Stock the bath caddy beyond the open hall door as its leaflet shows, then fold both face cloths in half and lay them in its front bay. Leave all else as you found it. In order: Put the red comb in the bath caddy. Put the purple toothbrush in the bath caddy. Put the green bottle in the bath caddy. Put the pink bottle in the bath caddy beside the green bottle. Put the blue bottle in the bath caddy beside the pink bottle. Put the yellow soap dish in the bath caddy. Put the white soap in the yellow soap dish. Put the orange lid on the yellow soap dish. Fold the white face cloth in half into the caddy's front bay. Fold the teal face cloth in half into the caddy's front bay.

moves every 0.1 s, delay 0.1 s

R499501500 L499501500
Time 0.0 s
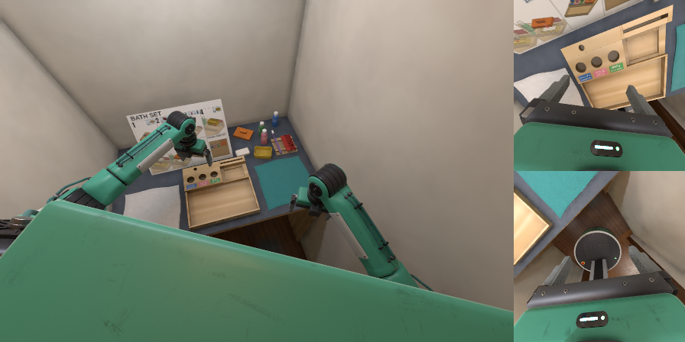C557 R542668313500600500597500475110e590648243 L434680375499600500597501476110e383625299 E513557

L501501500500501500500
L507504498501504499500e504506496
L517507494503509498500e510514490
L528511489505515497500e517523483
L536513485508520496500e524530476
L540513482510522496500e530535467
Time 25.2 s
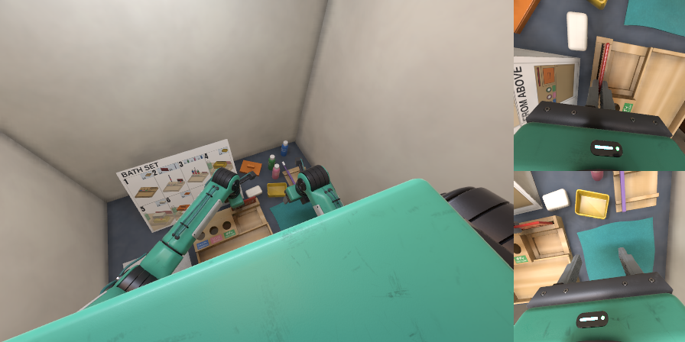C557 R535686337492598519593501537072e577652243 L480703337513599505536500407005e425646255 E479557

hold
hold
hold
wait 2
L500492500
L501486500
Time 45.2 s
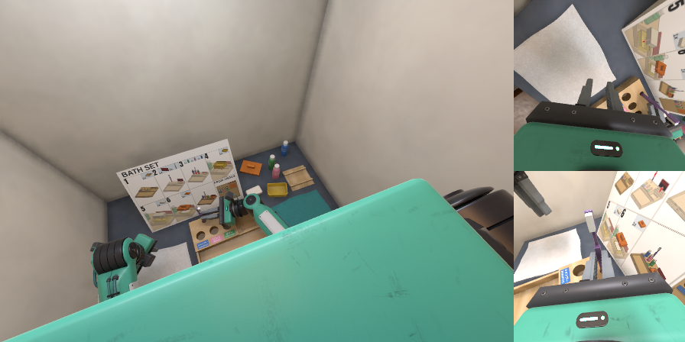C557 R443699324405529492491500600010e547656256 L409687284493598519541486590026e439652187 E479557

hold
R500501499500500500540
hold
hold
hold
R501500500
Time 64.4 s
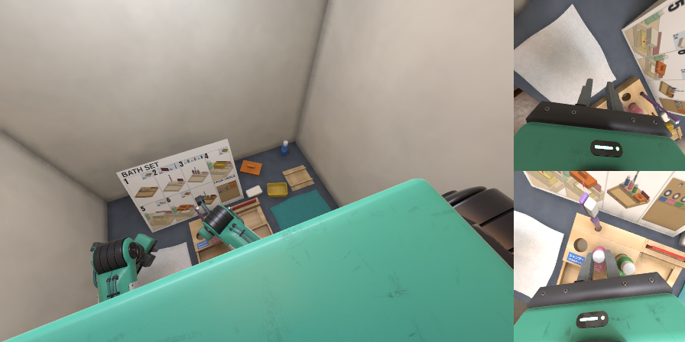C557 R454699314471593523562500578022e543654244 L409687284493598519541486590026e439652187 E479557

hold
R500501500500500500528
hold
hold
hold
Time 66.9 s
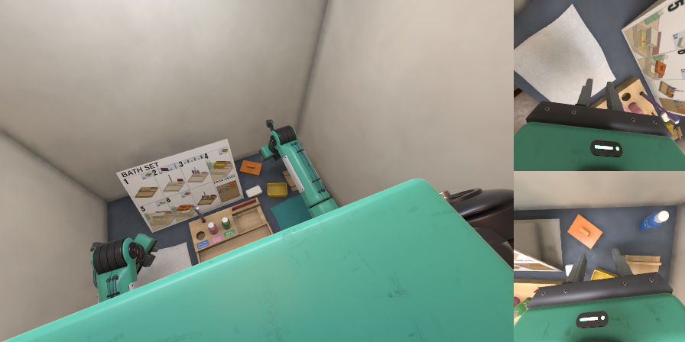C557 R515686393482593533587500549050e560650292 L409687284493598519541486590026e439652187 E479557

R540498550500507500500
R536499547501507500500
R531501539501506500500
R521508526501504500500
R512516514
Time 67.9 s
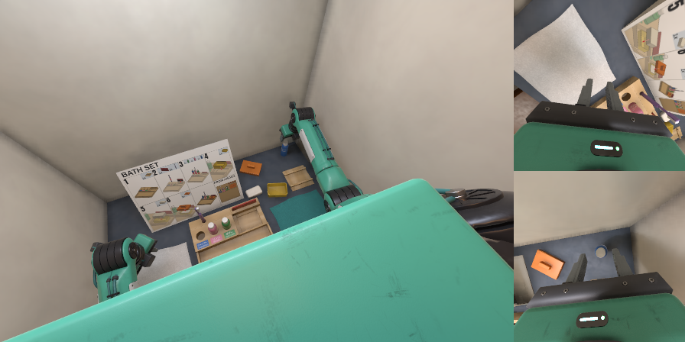C557 R536690419486593534593500537050e562641309 L409687284493598519541486590026e439652187 E479557

R500507499
R500515500501501500500
R500520500
R500519500
R500517499
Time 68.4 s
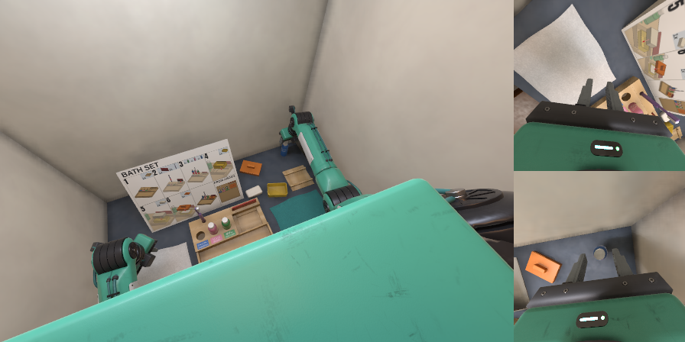C557 R536698420486593535593500537050e561641309 L409687284493598519541486590026e439652187 E479557

R500515499
R500511498
R500504499
hold
hold
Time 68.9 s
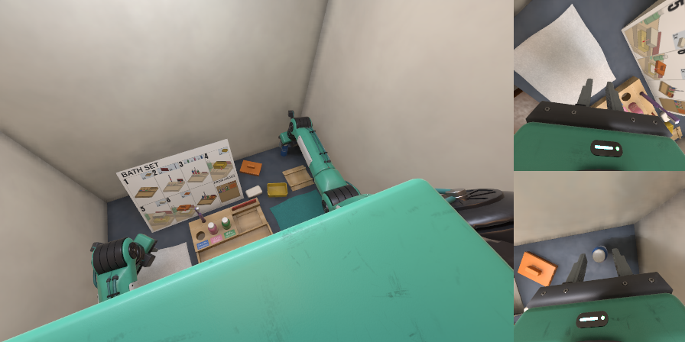C557 R536702419486593535593500537050e561641309 L409687284493598519541486590026e439652187 E479557

hold
R500500499500500500460
R500500499500500500460
R500500499500500500460
R500500499500500500478
R500498499
R500487499
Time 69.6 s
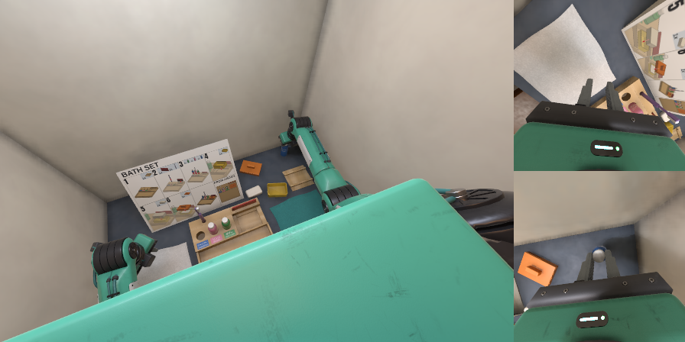C557 R536702419486593535593500537022e561641309 L409687284493598519541486590026e439652187 E479557

R500473499
R499457496
R497448492500499500500
R492448483500498500500
R485454472500496500500
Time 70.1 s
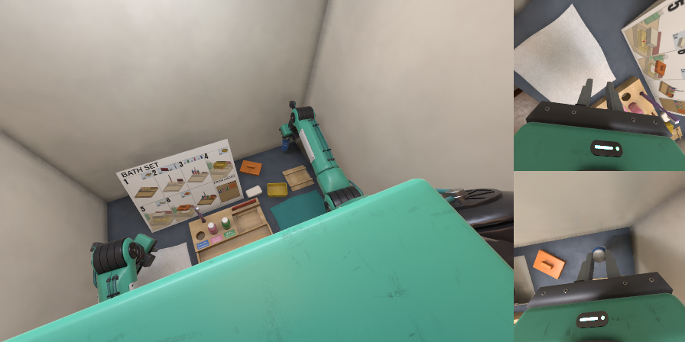C557 R535683417486593535593500537022e563642307 L409687284493598519541486590026e439652187 E479557

R479467461500495500500
R475480454500495501500
R473491449499494501500
R472496447499494500500
R472499447500494500500
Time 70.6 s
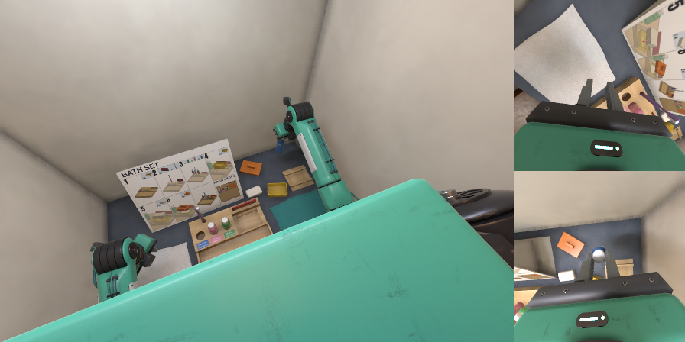C557 R523670396483592534589500545022e564649293 L409687284493598519541486590026e439652187 E479557

R470500447500494500500
R469501448499493500500
R468501449499493500500
R466501450500494500500
R465500451500494500500
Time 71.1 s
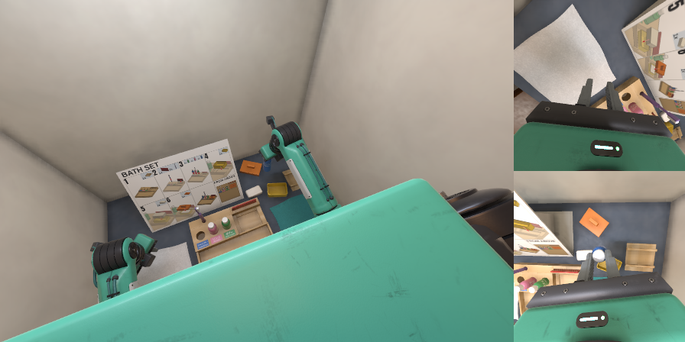C557 R507670370479593532584500555022e562654277 L409687284493598519541486590026e439652187 E479557

R463500452500493500500
R463500454500494501500
R461501456499494501500
R460501457499494500500
R458501458500494500500
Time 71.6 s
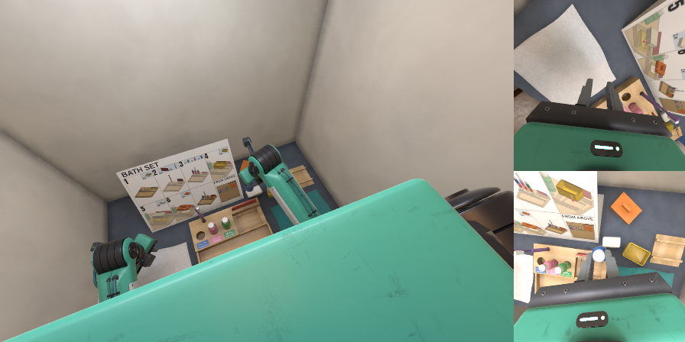C557 R487670346476593529577500564022e555656265 L409687284493598519541486590026e439652187 E479557

R457500459500494500500
R456500461500493500500
R455500462500493500500
R455501462499494501500
R455501462499494501500
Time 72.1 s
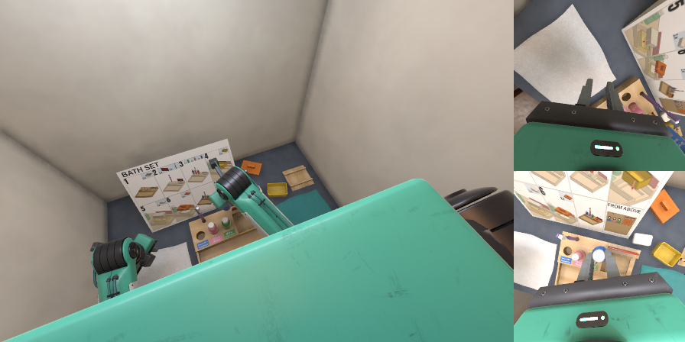C557 R463670326473593526569499572022e544655258 L409687284493598519541486590026e439652187 E479557

R456508463500494500500
R458516466500494500500
R468527474500496501500
R479535482500497501500
R491536491
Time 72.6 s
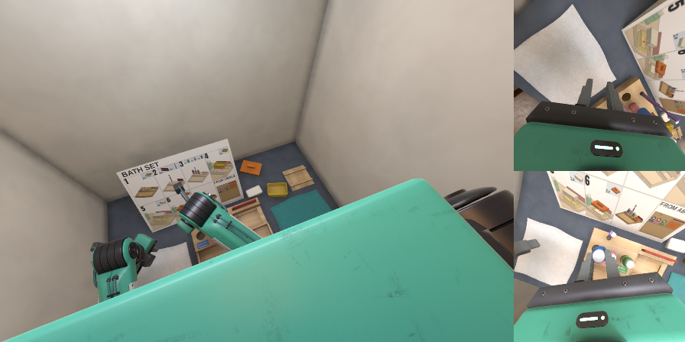C557 R443678310471593523563500578022e536654253 L409687284493598519541485590026e439652187 E479557

R497533496
R501521499
hold
hold
hold
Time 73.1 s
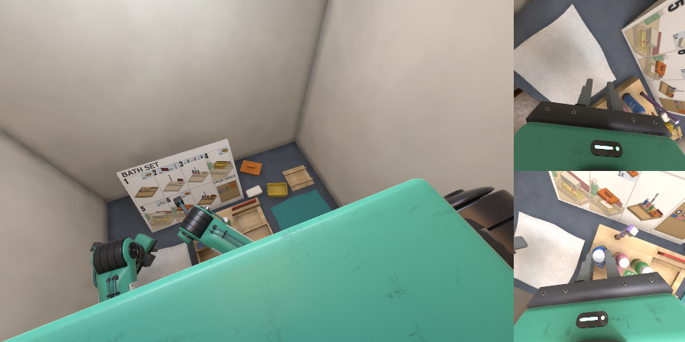C557 R441689308471593523562500579022e538654252 L409687284493598519541485590026e439652187 E479557

hold
R501503501
R501505501
R501506501
R501506500
R501506500
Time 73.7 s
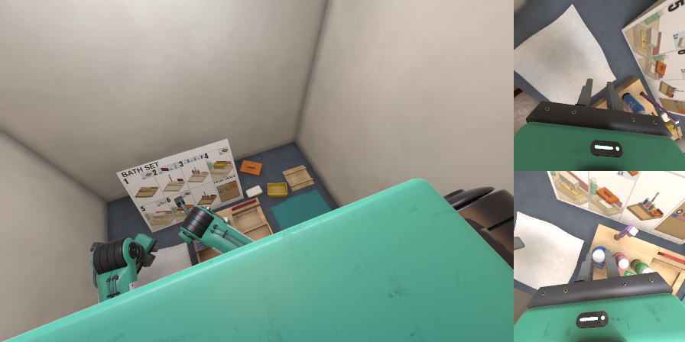C557 R441691309470593523562500579022e538654252 L409687284493598519541485590026e439652187 E479557

R500507499
R500507499
R500506499
R501506500
R501506500
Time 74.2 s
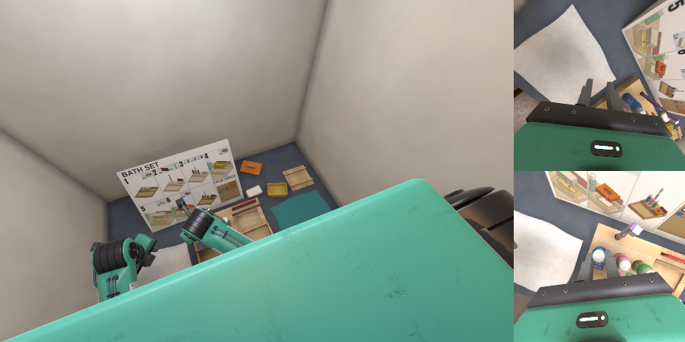C557 R441694309470593523562500579022e539654252 L409687284493598519541485590026e439652187 E479557

R501506500
R500506499
R500506499
R501506499
R501507500
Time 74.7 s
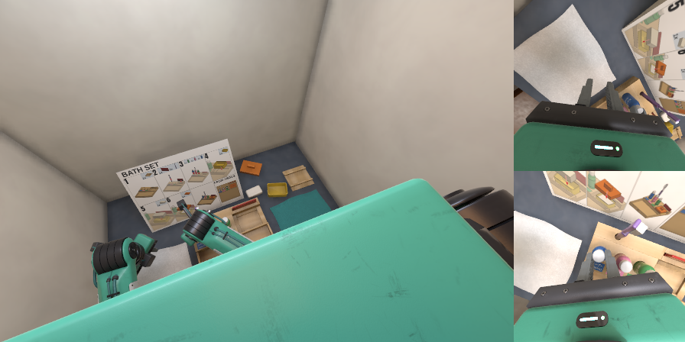C557 R441697309471593523562500579022e539655252 L409687284493598519541485590026e439652187 E479557

R501507500
R500506500
R500506499
R501500499
hold
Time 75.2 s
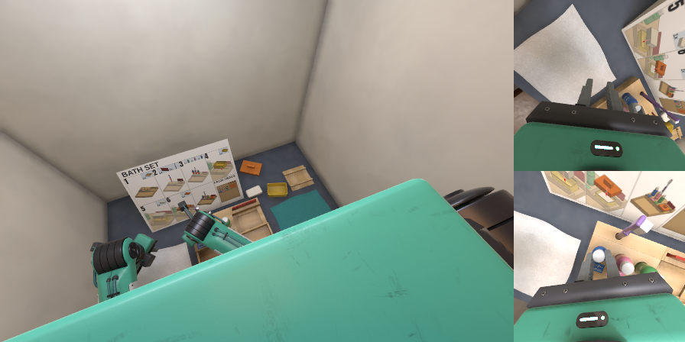C557 R441699309471593523562500579022e539655252 L409687284493598519541485590026e439652187 E479557

R500500500
hold
hold
hold
R500501500500500500540
R500501500500500500540
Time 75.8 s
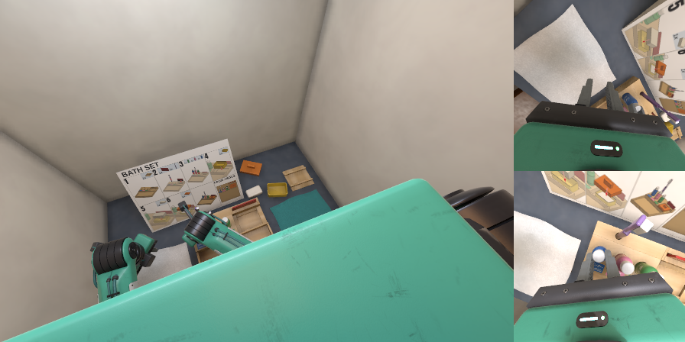C557 R441699309471593523562500579024e539655252 L409687284493598519541485590026e439652187 E479557

R501501500500500500540
R501500499500500500540
R501500499500500500538
hold
hold
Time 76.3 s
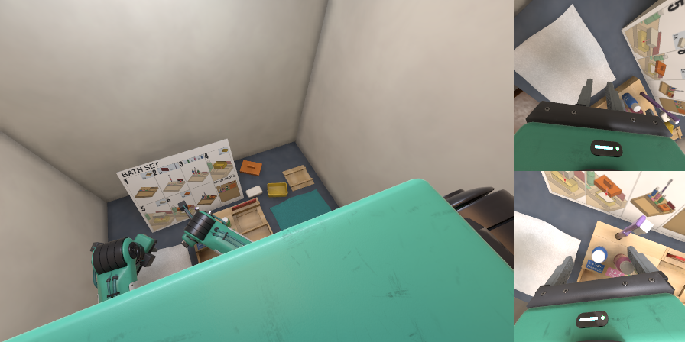C557 R441699309471593523562500579110e539655252 L409687284493598519541485590026e439652187 E479557

R502492501
R505480503500501500500
R515476509499504500500
R527481517498508499500
R539492526497512498500
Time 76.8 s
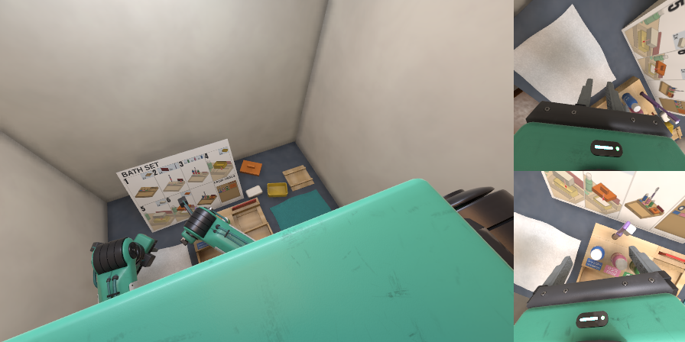C557 R445691311472593523565501576110e541655252 L409687284493598519541485590026e439652187 E479557

R548500533497515498500
R553504536497516498500
R553504536497516498500
R553505535496517498500
R553505535496517498500
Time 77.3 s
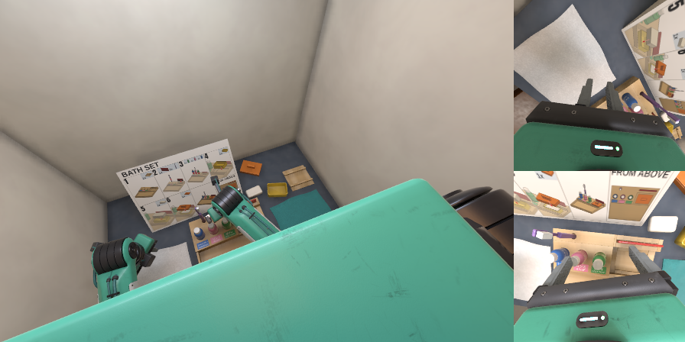C557 R471691329481595524583503556110e549656254 L409687284493598519541485590026e439652187 E479557

R553505536497517498500
R554504536497516498500
R554504535497516497500
R552504535497516497500
R552505535497516498500
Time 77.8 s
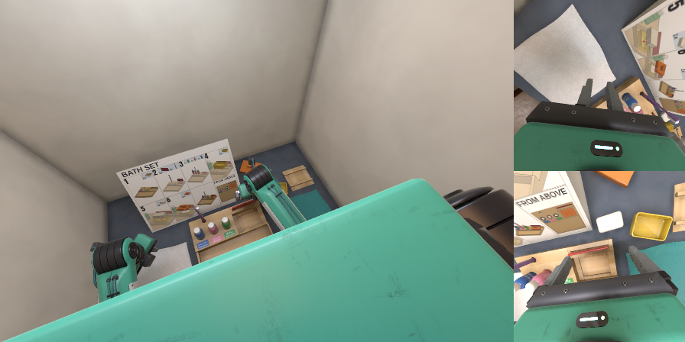C557 R499693347491597522596502529110e555656260 L409687284493598519541485590026e439652187 E479557

R552506534496516498500
R545514529497514498500
R535524523498511498500
R522531513499507499500
R510530506
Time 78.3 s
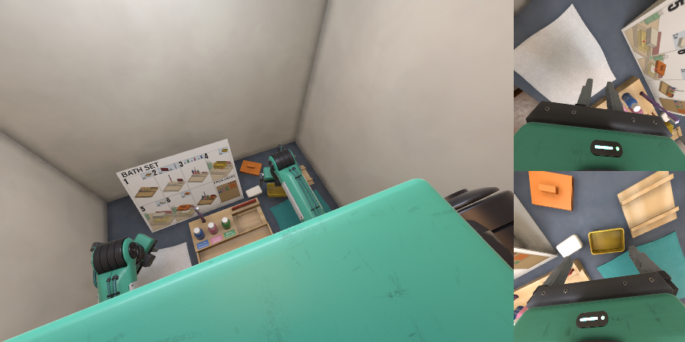C557 R521701362499598517600501505110e558655267 L409687284493598519541486590026e439652187 E479557

R503522501500501500500
hold
hold
hold
hold
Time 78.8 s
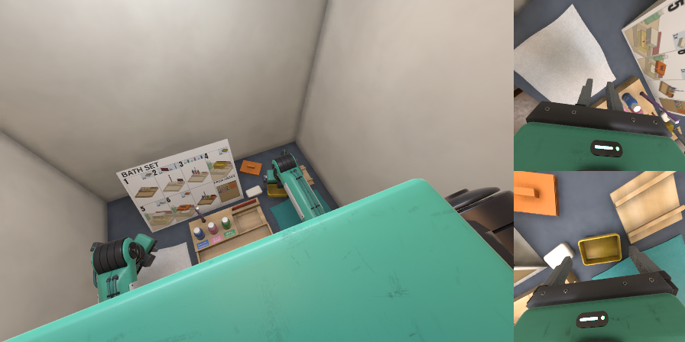C557 R523708363499599517600501503110e558655267 L409687284493598519541486590026e439652187 E479557

hold
R501509500
R502518500501500499500
R502521500
R501520499
R500518500
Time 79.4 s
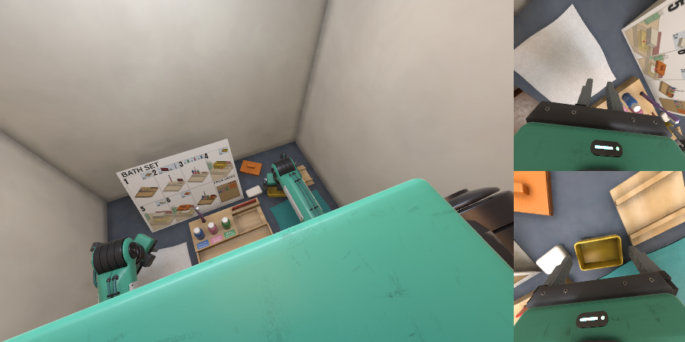C557 R523715363500598518600500503110e558655267 L409687284493598519541486590026e439652187 E479557

R500516499
R500510499
hold
hold
hold
R500500499500500500460
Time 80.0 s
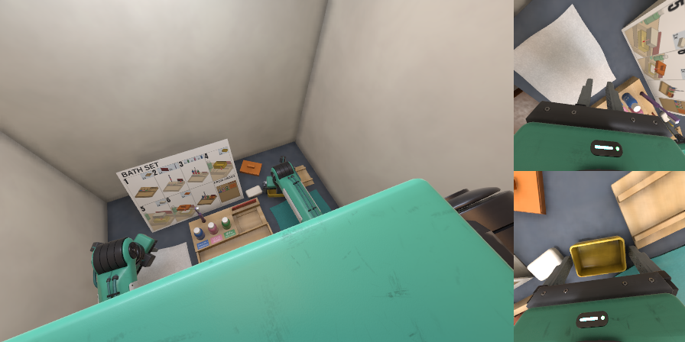C557 R523720363500598518600500503110e558655268 L409687284493598519541486590026e439652187 E479557

R500500500500500500460
R500501500500500500460
R501501499500500500460
R501501499500500500490
R500501499500500500490
R500494499500500500490
R500481498
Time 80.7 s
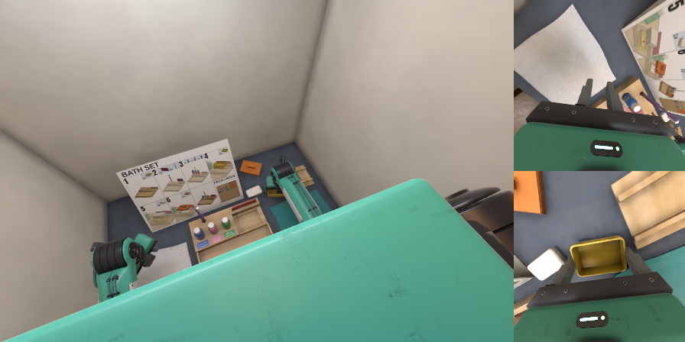C557 R523719363500598518600500503091e558655268 L409687284493598519541486590026e439652187 E479557

R499471491500498500500
R497468479500496500500
R494474465500494500500
R491485452500492500500
R484495446500490500500
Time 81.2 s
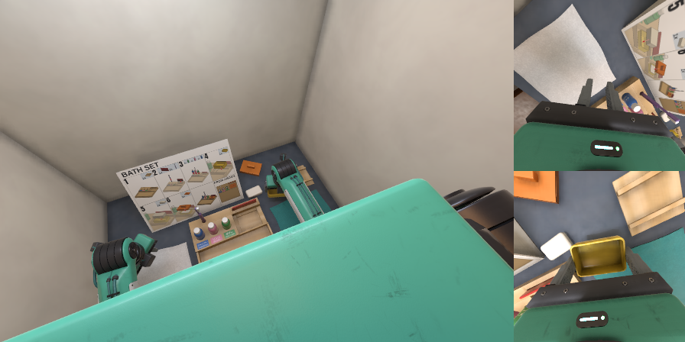C557 R521706353499598518600500510091e562656256 L409687284493598519541486590026e439652187 E479557

R473500446499488500500
R462501455499488500500
R452501466499489500500
R450502476500490501500
R454504483500491501500
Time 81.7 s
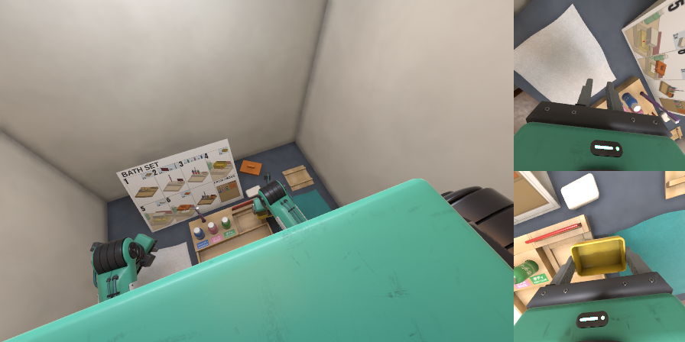C557 R503705330495598517596500529091e557655245 L409687284493598519541486590026e439652187 E479557

R467509489500493500500
R480516493
R492517496
hold
hold
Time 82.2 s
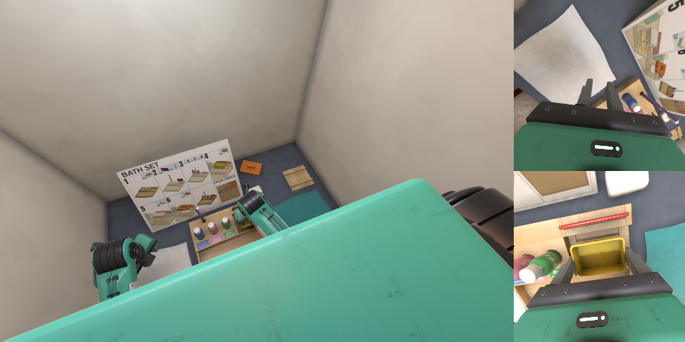C557 R490711326494598516593499537091e553655246 L409687284493598519541486590026e439652187 E479557

hold
R501502500500499500500
R501505500
R501506500
R501506500
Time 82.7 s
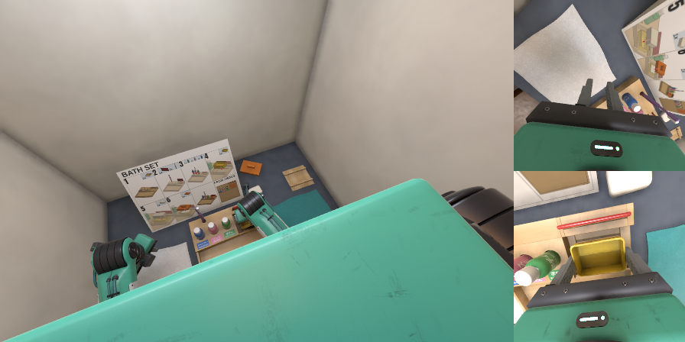C557 R490712326494598516593500538091e553655246 L409687284493598519541486590026e439652187 E479557

R501506500
R501507499
R500507499
R500506499
R500506500
